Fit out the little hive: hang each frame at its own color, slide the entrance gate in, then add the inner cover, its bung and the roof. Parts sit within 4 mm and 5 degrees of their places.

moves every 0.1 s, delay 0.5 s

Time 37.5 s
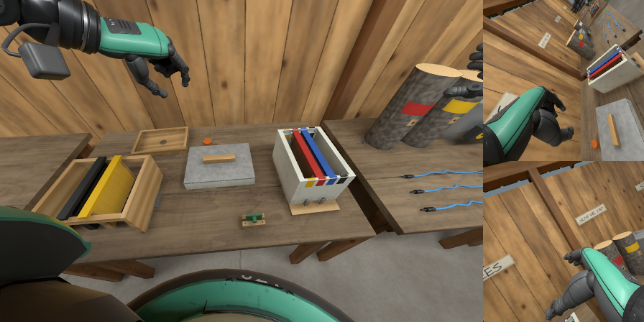C548 R601525321438520576569467565096t515488623i521606624m504606625r487607622l472604602e610583206 L466538333505591542414526455021t515479624i515428626m506457574r490460566l479461560e383544265 E510547

L438529489504505507500
L441535490505506508500
L444539491505506509500
L448545492506507509500
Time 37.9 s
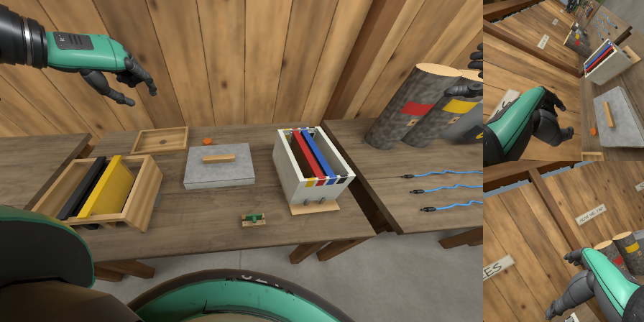C548 R601525321438520576569466565096t515488623i521606624m504606625r487607622l472604602e611583206 L443544329505589545411525461021t515479624i515428626m506457574r490460566l479461560e391572254 E510547

L454550493506508509500e511511468
L461555493506508510500e509507465
L468557494506507510500e513509472
L477553495506506508500e515510480
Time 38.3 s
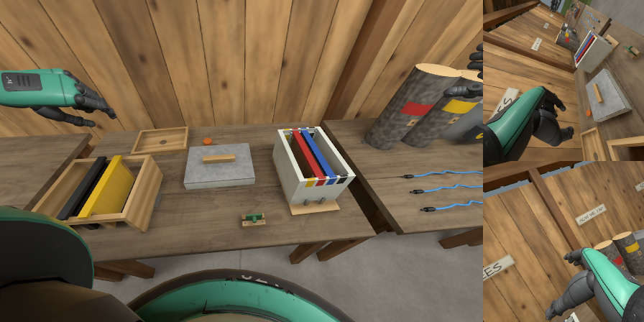C548 R601525321438520576569466565096t515488623i521606624m504606625r487607622l472604602e610583206 L420555325501586551407520469021t515479624i515428626m506457574r490460566l479461560e397582246 E510547

L485545497505506507500e514508486
L490533499504505506500
L493522499502503504500
L497512499501501502500
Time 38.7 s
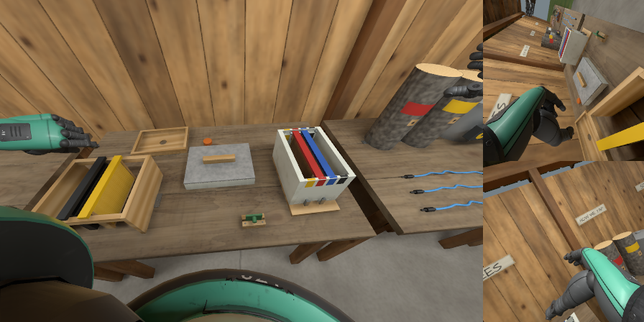C548 R601525321438520576569466565096t515488623i521606624m504606625r487607622l472604602e611583206 L398579321497580560402509483021t515479624i515428626m506457574r490460566l479461560e404589230 E510547

hold
hold
L500499500
hold
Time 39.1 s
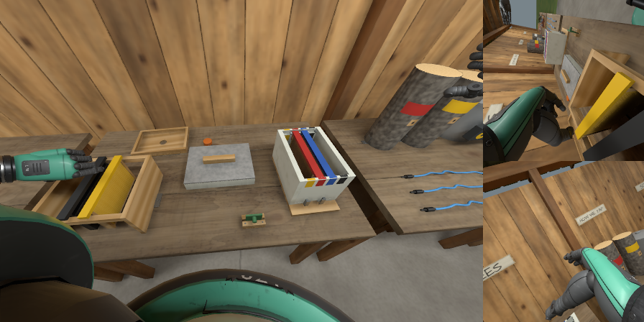C548 R601525321438520576569466565096t515488623i521606624m504606625r487607622l472604602e610583206 L392596320495575566400501492021t515479624i515428626m506457574r490460566l479461560e408591226 E510547

hold
L499506500
L498513499
L498519499
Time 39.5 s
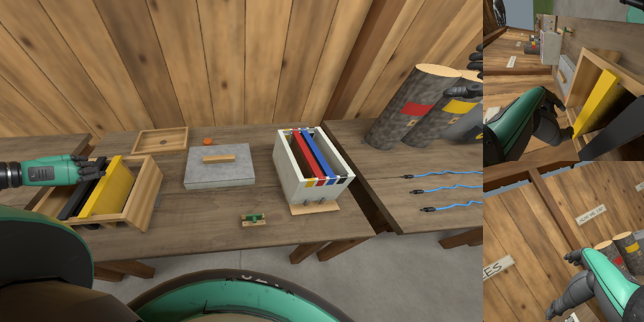C548 R601525321438520576569466565096t515488623i521606624m504606625r487607622l472604602e610583206 L391598320495574567400500493021t515479624i515428626m506457574r490460566l479461560e409591226 E510547

L499523499t501496500i500504500
L500520499t501494500i500506500
L499515500t500494500i500506500
L499508500t500495500i500506500
Lt500496500i500506500
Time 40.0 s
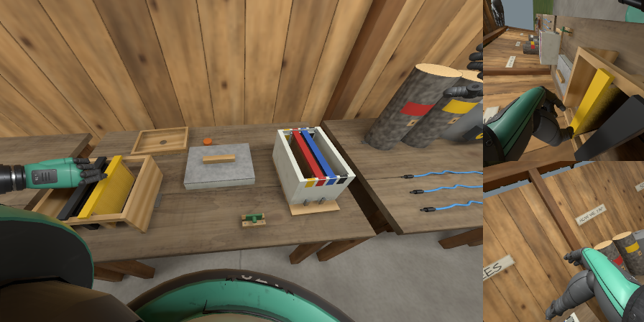C548 R601525321438520576569466565096t515488623i521606624m504606625r487607622l472604602e610583206 L391603320495574567400500492021t515479624i515428626m506457574r490460566l479461560e410592225 E510547

Lt500496500i500501500
Lt500496499i501507498
Lt501489497i502514496m500500497r500500497l500499498
Lt502482494i503521493l500500497
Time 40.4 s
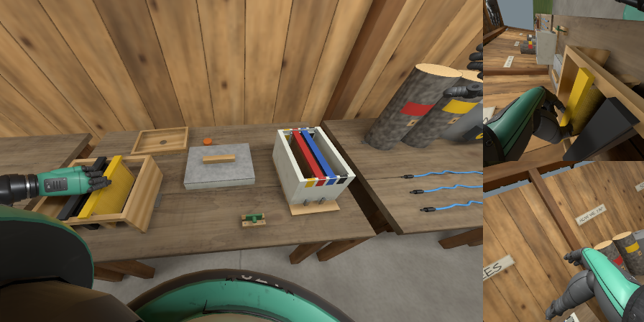C548 R601525321438520576569466565096t515488623i521606624m504606625r487607622l472604602e610583206 L391610320495574567400500493012t515472624i515433626m506457574r490460566l479461560e412593224 E510547

Lt502481493i504522492m500500497r500500497l501500497
Lt502480493i504522492m500500497r500500497l501500497
L500498500m500500497r500500497
L500492500m500500497r500500497l500500498
L500482500m500500497r500500497l500500498
L501468500
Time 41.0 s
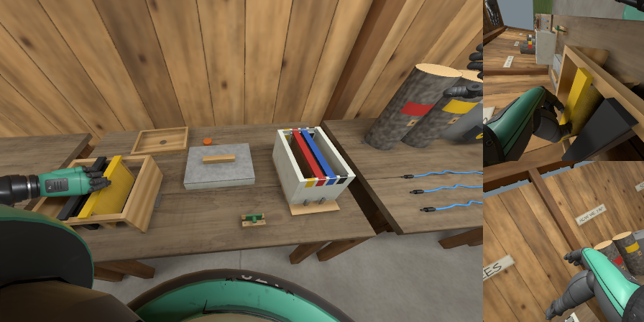C548 R601525321438520576569466565096t515488623i521606624m504606625r487607622l472604602e610583206 L391610320495574567400500493009t515470624i516436626m507457571r490460563l479461557e412593224 E510547

L501457500m500500497r500499497l500499498
L502451499
L502448500
L503448502m500499498r500499499l500499499
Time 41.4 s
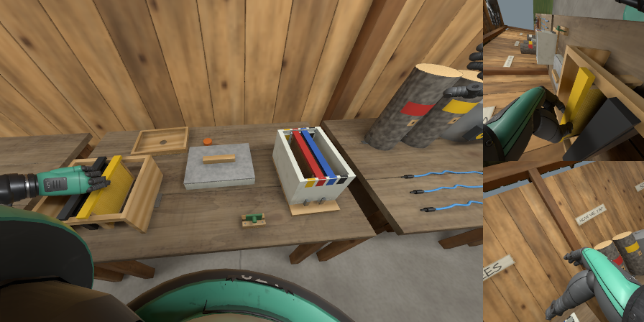C548 R601525321438520576569466565096t515488623i521606624m504606625r487607622l472604602e611583206 L391607320495574567400500493009t517470624i517436626m507456568r490460560l479461554e412593224 E510547

L507451505
L521460515
L537471525m500499499r499498499l500499499
L549481526
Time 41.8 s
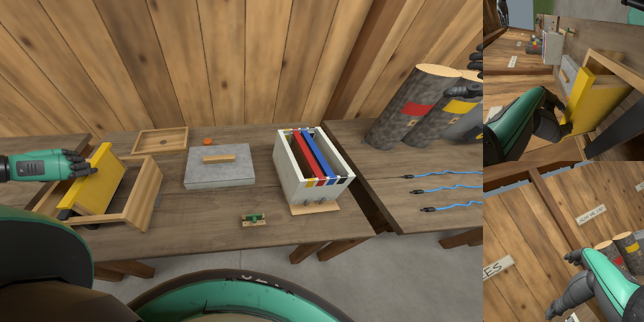C548 R601525321438520576569466565096t515488623i521606624m504606625r487607622l472604602e611583206 L391587320495574567400500492009t517470624i517436626m507456565r490460557l479460552e405589228 E510547

L556487522500500499500
L559491517
L560492514
L560493513
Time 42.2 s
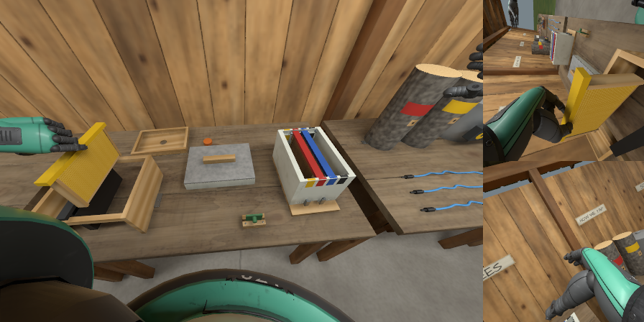C548 R601525321438520576569466565096t515488623i521606624m504606625r487607622l472604602e611583206 L397572325494575566400499492009t516470624i517436626m507455563r490459557l478459551e400585234 E510547

L560493512
L560494512
L560494511500500499500
L561494510e495480535
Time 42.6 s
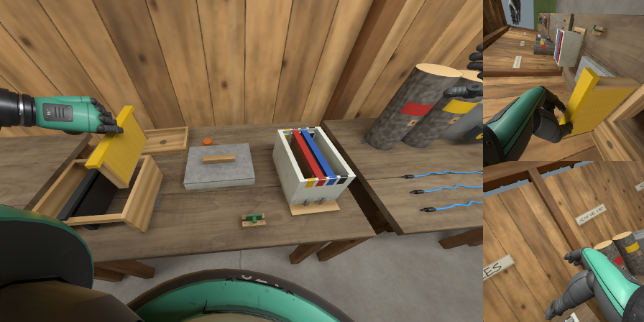C548 R601525321438520576569467565096t515488623i521606624m504606625r487607622l472604602e610583206 L424566335494575566400499491010t516470624i517436626m507455563r490457556l478458551e396582242 E510547

L561495509e502483540
L560496509501500499500e513490545
L560496509e526501548
L561496509501500499500e538508548
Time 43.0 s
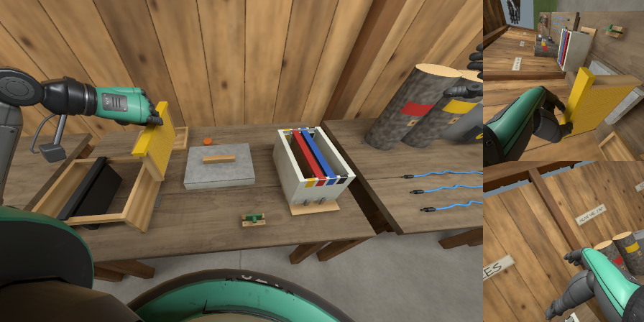C548 R601525321438520576569466565096t515488623i521606624m504606625r487607622l472604602e610583206 L449564340494575566400499491010t517470624i517436626m507455563r490457556l478458551e392575253 E510547

L563496508e546509545
L563496508501500499500e550508540
L563497507
L562497506500500499500
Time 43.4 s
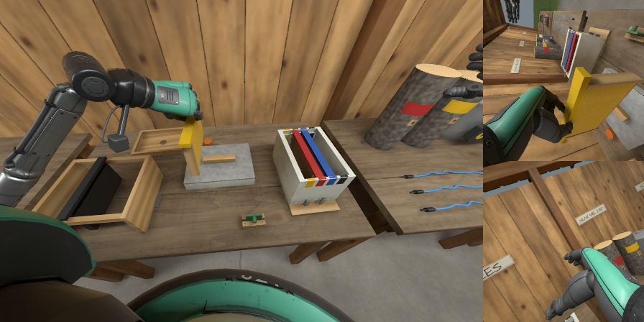C548 R601525321438520576569467565096t515488623i521606624m504606625r487607622l472604602e610583206 L472563344493575566400499490010t517470624i517436626m507455563r490457556l478458551e394569267 E510547

L562497505
L563498504501500500500
L563499503
L562501502
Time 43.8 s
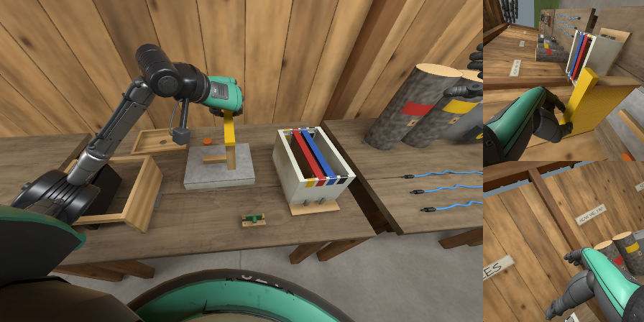C548 R601525321438520576569466565096t515488623i521606624m504606625r487607622l472604602e610583206 L498562347493575566401499490010t517470624i517436626m507455563r490457556l478458551e413572286 E510547

L561502500e546489510
L554504497e536485508
L544505495e529489504
L531505495e522495500
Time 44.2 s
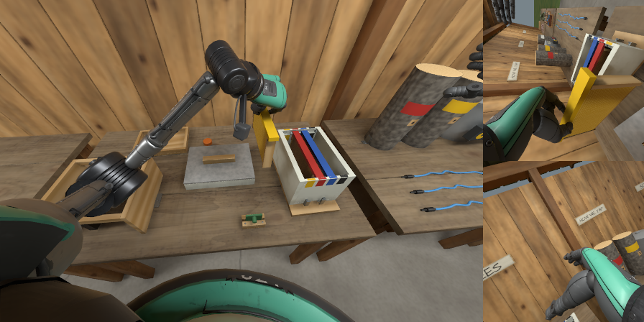C548 R601525321438520576569467565096t515488623i521606624m504606625r487607622l472604602e610583206 L525562350492575566401499489010t517470624i517436626m507455563r490457556l478458551e435571298 E510547

L520504495
L510500496
L503499498500500499500
hold
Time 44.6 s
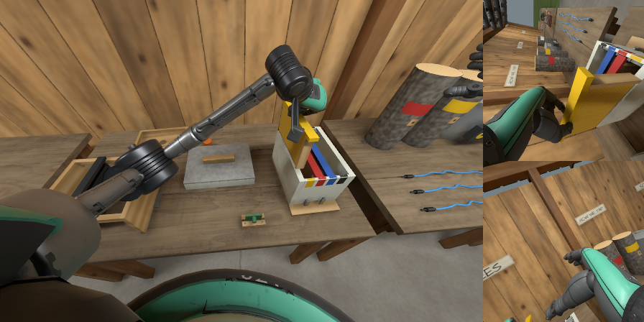C548 R601525321438520576569466564096t515488623i521606624m504606625r487607622l472604602e610583206 L550564350492575566401499489010t517470624i517436626m507455563r490457556l478458551e456565303 E510547

hold
hold
L499504499501500501500
L498512500
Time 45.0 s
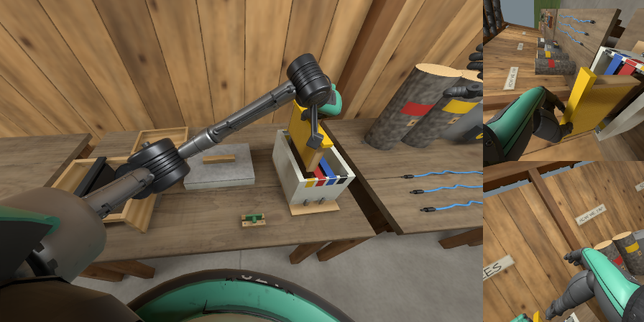C548 R601526321438520576569467565096t515488623i521606624m504606625r487607622l472604602e610583206 L556566348492574566401500489010t517470624i517436626m507455563r490457556l478458551e461565302 E510547

L498521500
L499529499
L499537499
L499541499500499501500
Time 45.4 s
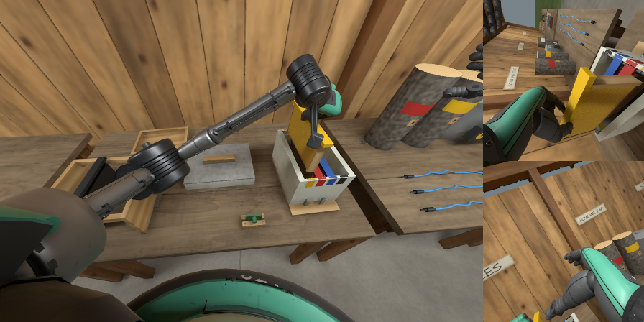C548 R601526321438520576569467565096t515488623i521606624m504606625r487607622l472604602e610583206 L556567349492574567401500489010t517470624i517436626m507455563r490457556l478458551e460566302 E510547

L499538499
L500531498
L500522499
L499514499
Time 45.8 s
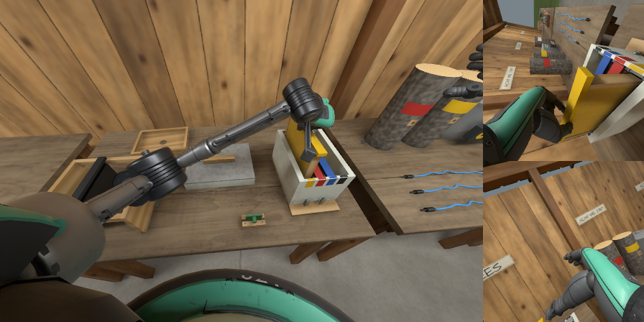C548 R601526321438520576569467565096t515488623i521606624m504606625r487607622l472604602e610583206 L555577349492574567401499489010t517470624i517436626m507455563r490457556l478458551e459570300 E510547

L499506499t502480493
hold
hold
hold
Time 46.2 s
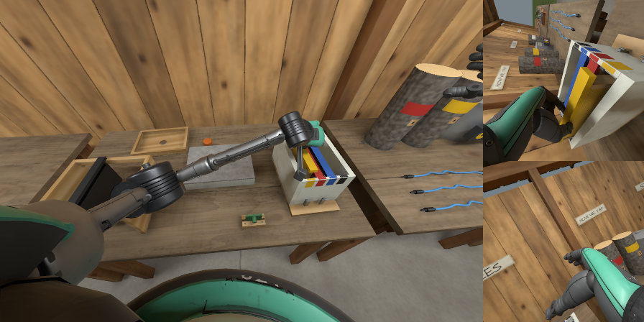C548 R601526321438520576569467565096t515488623i521606624m504606625r487607622l472604602e610583206 L555594349491574567401498488010t517470624i517436626m507455563r490457556l478458551e456577295 E510547

hold
L500500499501501500500
L501502499502501500500
L501504499502501500500
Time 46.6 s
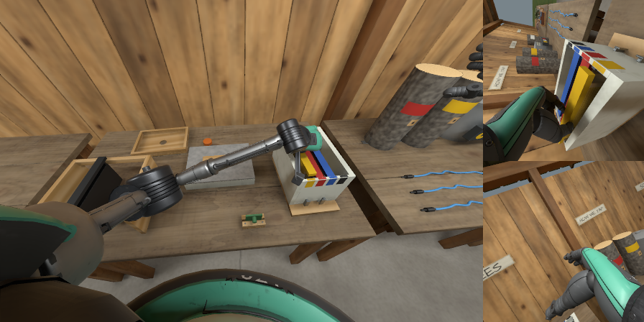C548 R601525321438520576569467565096t515488623i521606624m504606625r487607622l472604602e610583206 L555596349491574567401499488010t518470624i517436626m507455563r490457556l478458551e456578295 E510547

L501505499t499485496i501516495
Lt500495499i500506499
L499500499t500501500i500499500
hold
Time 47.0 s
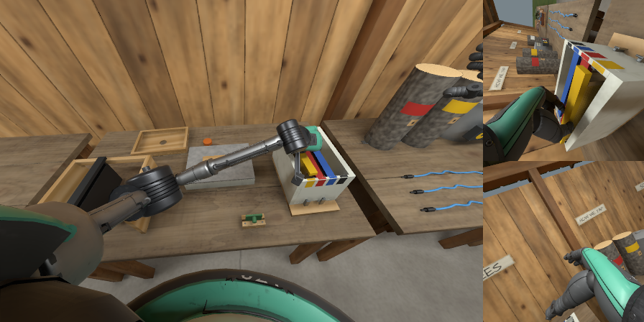C548 R601526321438520576569467565096t515488623i521606624m504606625r487607622l472604602e610583206 L555597349491573568401499489010t518470624i517436626m507455563r490457556l478458551e455578295 E510547

L499500499500500500500t500505500i500495500m500501502r500501501l500501501
Lt498504500i499495500m500501505r500501502
L500501500t498503500m500501506r500502506l501502505
Li499499500m500500506r500501504l501501503
